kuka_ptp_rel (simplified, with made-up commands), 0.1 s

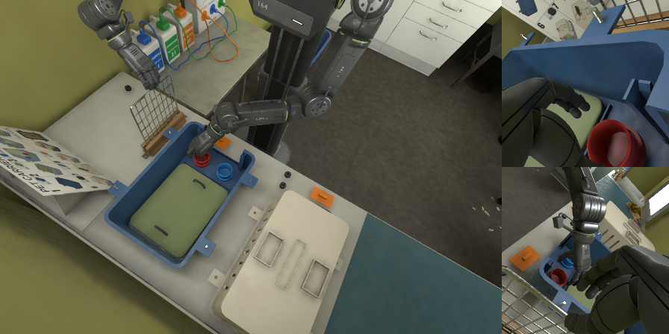R joints 44 67 -51 103 106 -72 -65, 439 -267 305, 0 0 -100, 1 100 0, 26, tips 13 20 105, 18 59 105, 3 59 105, -10 59 102, -23 61 92. L joints 18 3 -50 79 3 -53 23, 457 -73 85, -1 -2 -100, -86 50 0, 66, tips 12 0 104, 20 -78 106, 5 -78 105, -8 -34 56, -18 -33 50. Torso joints 925. Base. Camera 818 240 903, -44 -13 -89, -50 85 12

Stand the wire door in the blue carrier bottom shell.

R: PTP_REL {A1 -0.19, A2 -0.53, A3 -0.16, A4 -1.12, A5 -0.19, A6 0.03, A7 -0.84}
R: GRIP(26.2)
L: GRIP(66.5)
